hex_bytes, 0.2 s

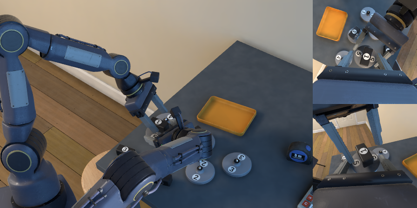R -115 1194 1082, -52 48 70, 80 0 59, 89. L -117 1150 1091, 46 87 -17, -33 -1 -94, 73. Camera 2162, -8 70 71, 99 11 0

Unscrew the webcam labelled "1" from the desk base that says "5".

8008007FF8008008005618048077FE613809B8F559
